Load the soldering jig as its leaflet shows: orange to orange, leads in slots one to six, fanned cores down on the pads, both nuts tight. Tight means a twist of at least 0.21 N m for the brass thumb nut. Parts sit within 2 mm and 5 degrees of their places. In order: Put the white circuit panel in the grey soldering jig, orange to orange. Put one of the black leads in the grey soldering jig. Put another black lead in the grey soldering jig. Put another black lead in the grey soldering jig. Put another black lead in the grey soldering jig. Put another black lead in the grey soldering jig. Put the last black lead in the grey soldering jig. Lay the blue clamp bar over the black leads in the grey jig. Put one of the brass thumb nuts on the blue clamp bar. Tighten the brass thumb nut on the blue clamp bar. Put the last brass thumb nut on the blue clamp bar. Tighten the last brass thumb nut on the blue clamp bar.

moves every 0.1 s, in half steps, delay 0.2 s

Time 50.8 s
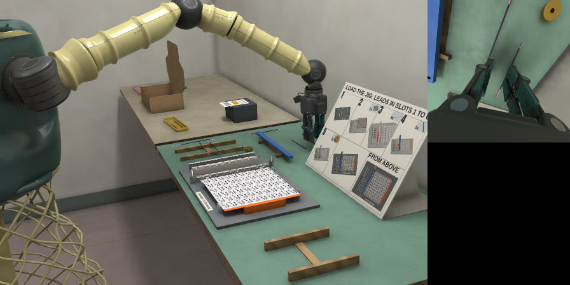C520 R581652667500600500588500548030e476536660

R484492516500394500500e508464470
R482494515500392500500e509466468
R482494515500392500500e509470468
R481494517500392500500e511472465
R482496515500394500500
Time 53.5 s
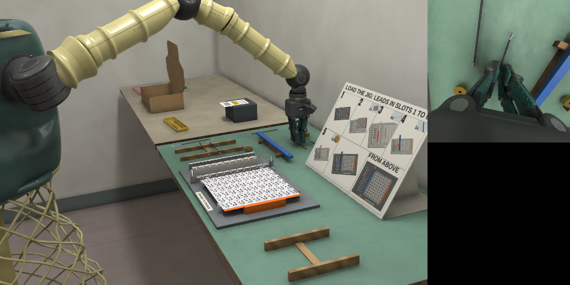C520 R569658680499600501406500467010e475528658

R498508499e495512513
Re495512513
R498510499500500500495
R498510499500500500495e497510510
R497510501502500501495e497510510
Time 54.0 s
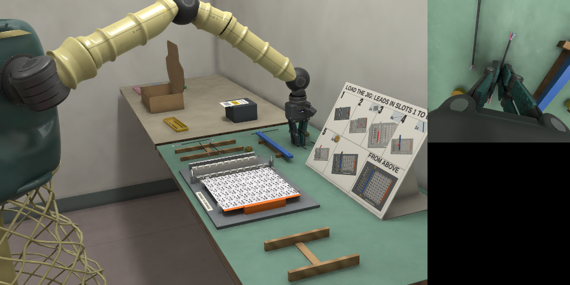C520 R569660680500600501405500467010e474532662

hold
hold
hold
R500500500
R500486500e490496510
R500454500e479484518
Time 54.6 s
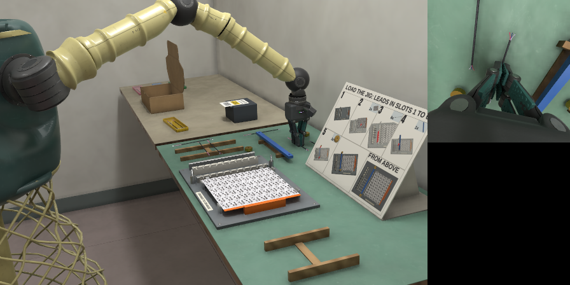C520 R569661680500600501405500468002e472533664

R494422499500498500500e475458509
R475406484e467426498
R452412459e457406492
R427444438e451406489
R409472426e452410484
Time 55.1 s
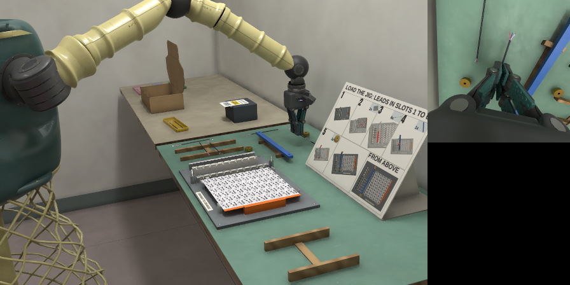C520 R567647678500600501406500467002e466524666

R399488418497502501500e455418482
R400488416
R400490416
R398494415
R398498415
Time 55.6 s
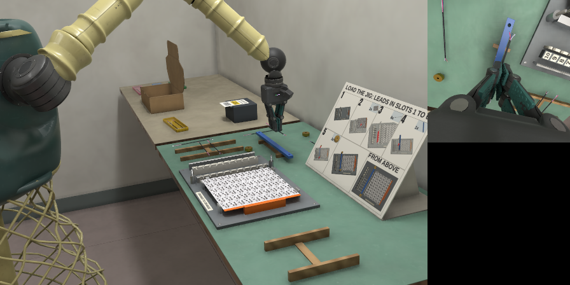C520 R541638657501600501405501468002e452496659

R400498416
R398502415
R398504415
R400508416
R399510418497502501500e497458432
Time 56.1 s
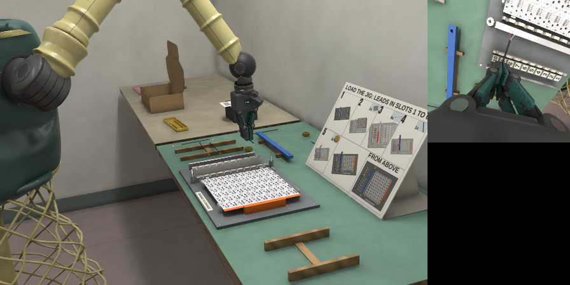C520 R517637637501600501405501467002e446483649

R399510418
R401512419
R414518429
R431528443
R460538466
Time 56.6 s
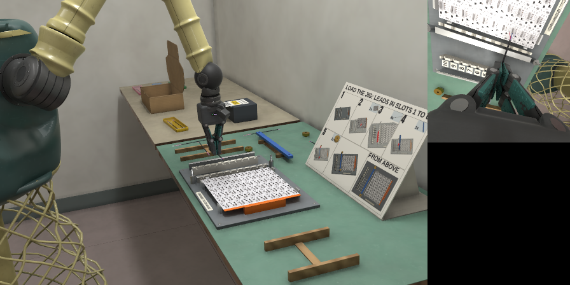C520 R490640615501600500405501468002e446470628

R485540487
R497526498
R497508501
R497498501
hold
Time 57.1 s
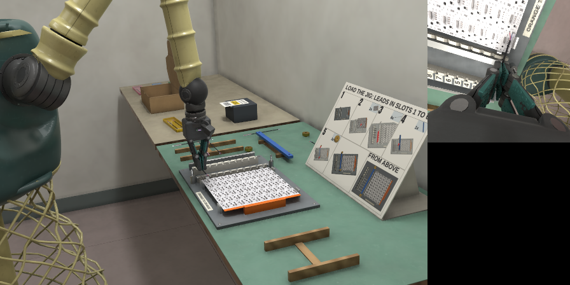C520 R481648607500600500405500468002e456473614

hold
hold
R500500500
R500500500
hold
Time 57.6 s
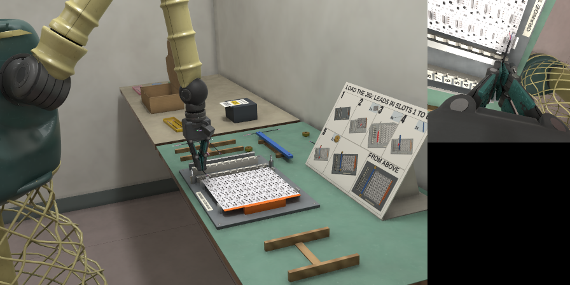C520 R481648607500600500405500468002e456473614

hold
R500500500
hold
hold
hold
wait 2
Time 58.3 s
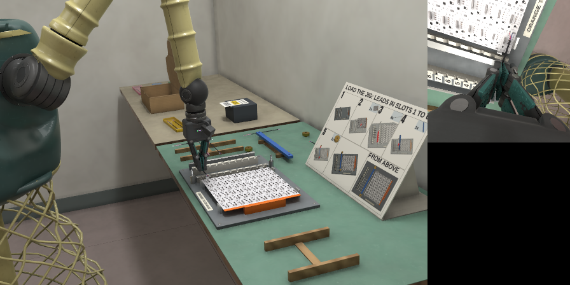C520 R481648607500600500405500468002e456473614

hold
hold
R497498501
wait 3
R498512503
R495524504499502502500
R496526503
R498520503
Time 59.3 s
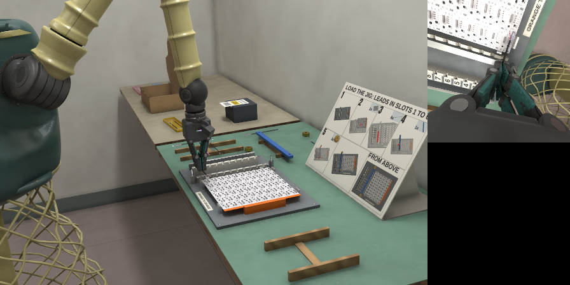C520 R480649607500600500405500468002e457473614

hold
R498502499500500500504
hold
R500500500
hold
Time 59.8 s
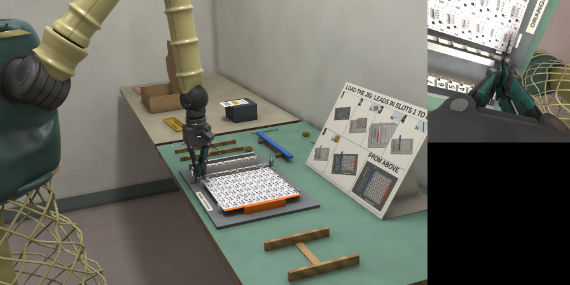C520 R480653607499600500405499469009e461477613

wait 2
R500494500
R500488500
R499478502
R500468504500498500500
R506454515500490500500
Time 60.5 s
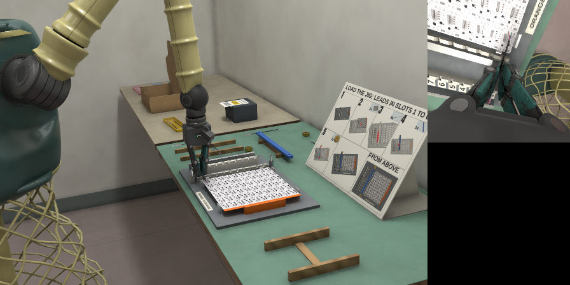C520 R480652607499600499405499469010e460476614

R515446531500482500505
R532458566500472500500
R548476598500462500509
R558490613500458500500
R558492613502458501504
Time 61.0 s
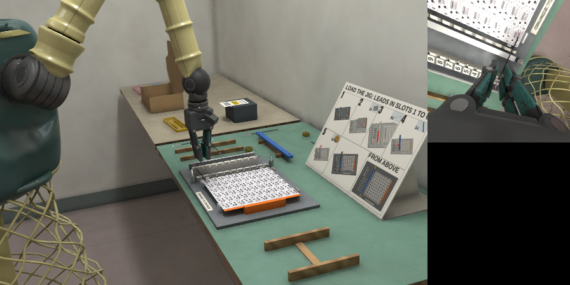C520 R484641615500600500410500457015e446470626

R556492612502458501500
R556492612500458500503
R556494612501458498500
R557496615503456499500
R557498610503458499500
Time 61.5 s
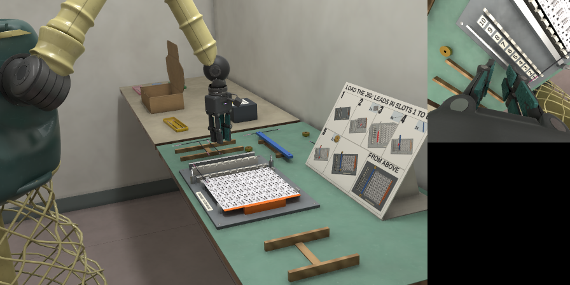C520 R499638645499600499433498426027e440476646

R557500610503458499503e506544551
R556502612503458499500e507548550
R555504614501458498500e518548538
R556506612501458498500
R557508610503456499500
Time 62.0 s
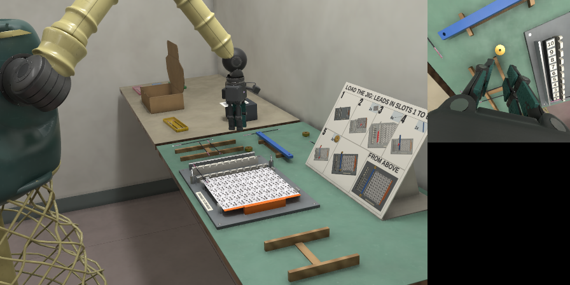C520 R515638675499600499468499405030e441487660

R557512610503456499500
R559512611503458499500
R555514606501460498500e521576544
R552518600501462498500e519580543
R537532578503470499500e526572528
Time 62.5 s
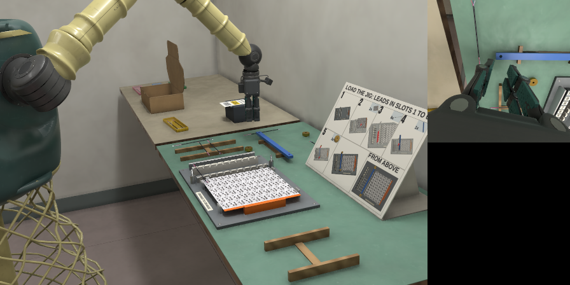C520 R530640705499600499508499400030e449503668

R525546546503480499500e527560513
R514550517503488499500
R504544505
R500524500
R498508499501500498500
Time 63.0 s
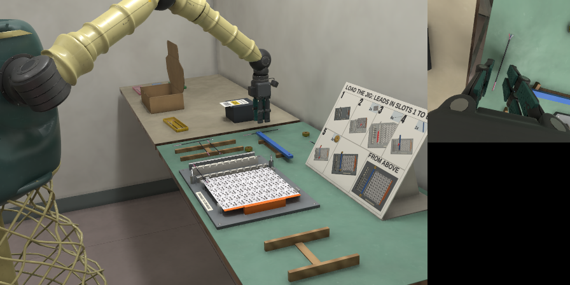C520 R539650722499600499532499405030e455521675

hold
hold
hold
hold
R500498500
hold
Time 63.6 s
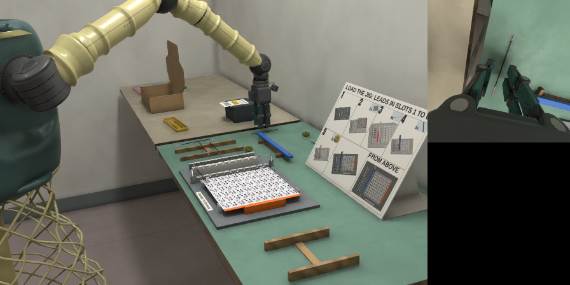C520 R539653723500600500532500405030e456523676

hold
hold
R497496498500498500500
R494494494
R496496495501498498500
R498498499
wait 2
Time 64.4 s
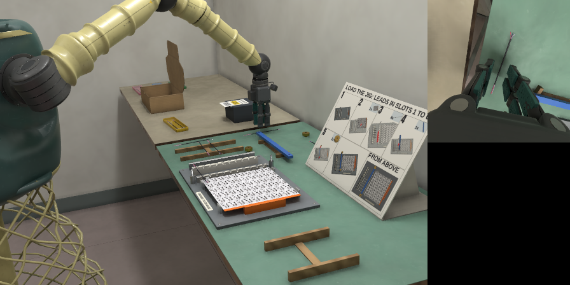C520 R539653722500600500534500406030e455521675

hold
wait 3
R497498501499502502500
hold
R500500500500500500500
R500500500
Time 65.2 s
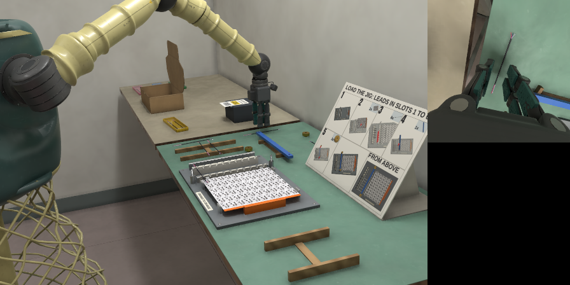C520 R538652722500600500533500406030e455521675

hold
hold
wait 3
R504518497500502500485
R506534497499502502480
R506538497499502502500
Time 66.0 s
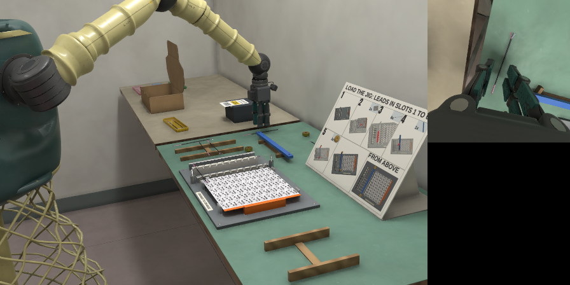C520 R538652722500600500533500406030e455521675

R505530498
R503520499
R500514500
R498510499
hold
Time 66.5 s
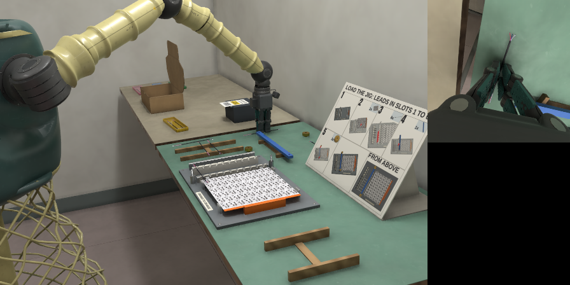C520 R540660721499600499532500405009e458528676

R498510499499500502495
R498510499499500502495
hold
hold
hold
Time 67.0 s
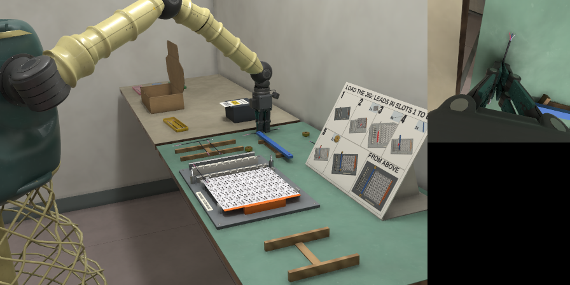C520 R540661722499600500532500405003e458528676

hold
R499500497
R499488497
R501456498500502500500
R497424496500506500500
R484408475500514500500
R472416448500524500500
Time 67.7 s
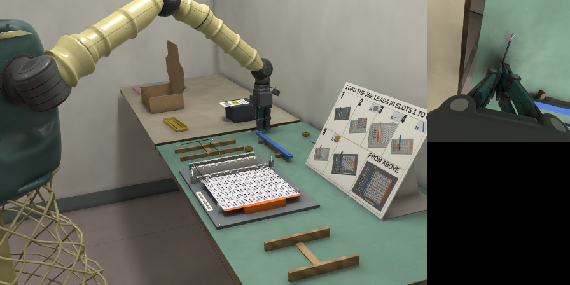C520 R540655721499600500531500405002e457525676

R462444417500534500500
R450472396499540502500e467422470
R446488387499544502500e471430470
R447490386499544502500e470438472
R445492386499544502500e470444472
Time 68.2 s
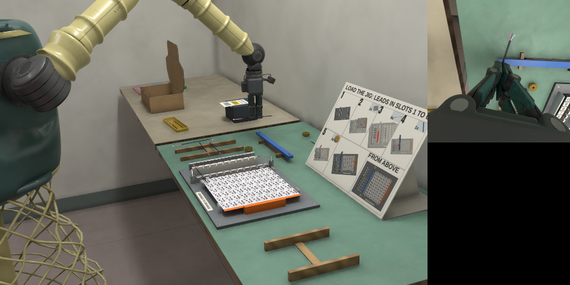C520 R530640702499600501503501400002e448504670

R443494385497544501500e472448473
R445494386497544501500
R445496386497544501500
R445500385498544499500
R445502386500544500500
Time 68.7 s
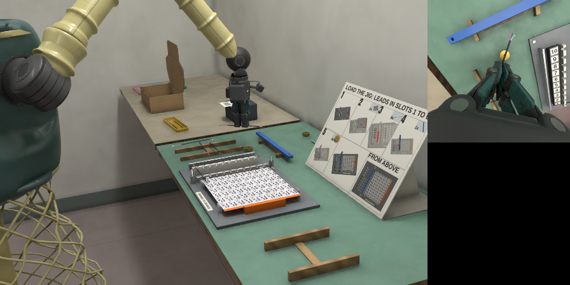C520 R515638671500600501463501407002e441488661

R445504386499544502500
R445506386499544502500
R446508387497544501500
R446510387497544501500
R446510387497544501500
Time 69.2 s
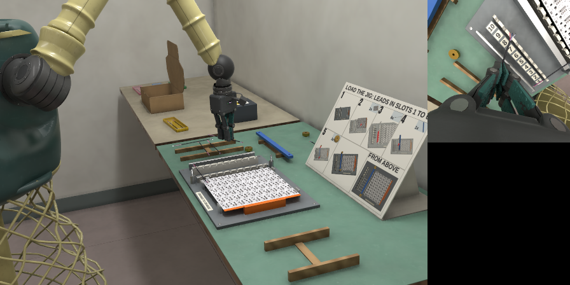C520 R500639641500600501428501430002e440478649

R447512390499544502500
R453518405500538500500
R462526424498530499500
R479534456497520501500
R493538484497510501500
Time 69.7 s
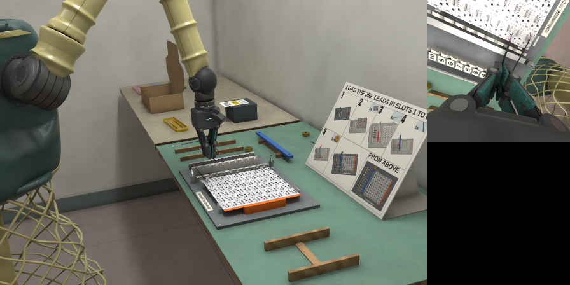C520 R487643613500600501408501462002e447472631

R499526497
R500508500
R499498502500500500500
hold
hold
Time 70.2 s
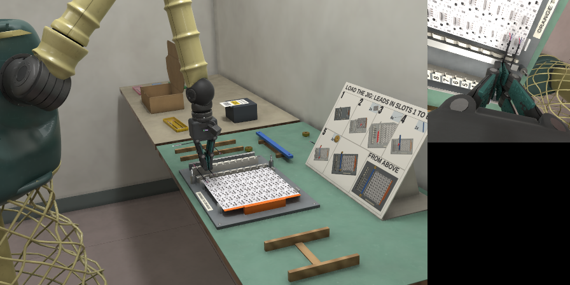C520 R485649609500600500405500468002e455475624

hold
hold
hold
R501510498
R504520497
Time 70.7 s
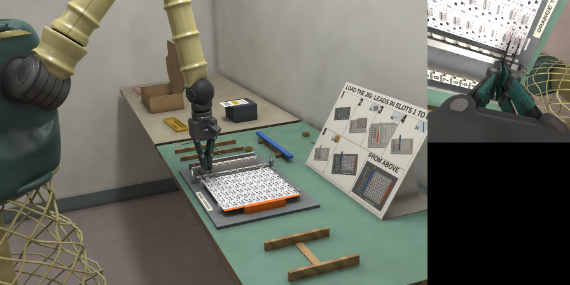C520 R485649609500600500405500468002e455475624

R504522497
R500516500
R497508501
R499502502500502500504
hold
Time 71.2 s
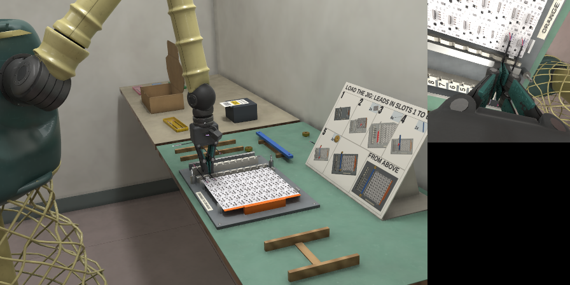C520 R486653609500600500405500468002e460478621

R500500500
hold
hold
hold
R499494502
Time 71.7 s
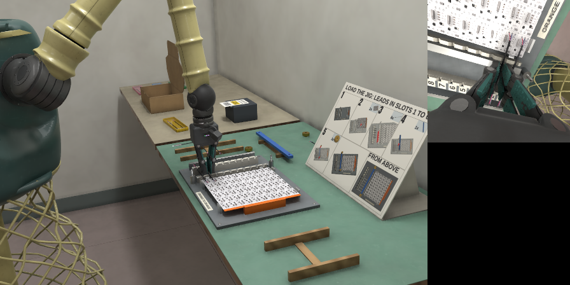C520 R486653609500600500405500469010e460479621

R499488502
R498478499
R499468502500498500504
R498454512500490500500
R494446531500480500506
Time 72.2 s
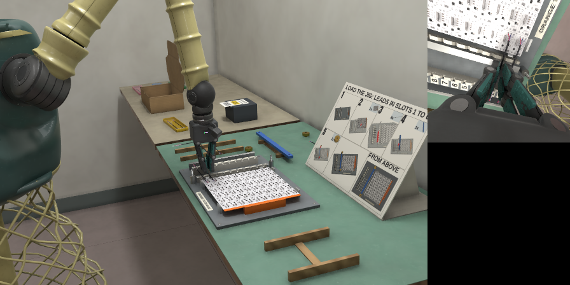C520 R486650609500600500405500469010e457477623

R487456568500464500500
R482474602500450500506
R480486617500444500500
R479488619500444500504
R477490618500444500500
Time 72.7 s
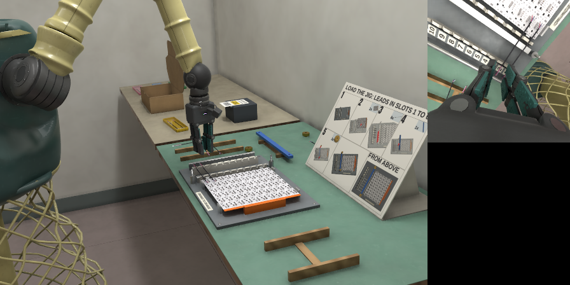C520 R483640626500600500419500441022e441471636

R478492621500444500500
R481496620502444501500
R481500620502444501503
R479504619502444501500
R478506621502442501500
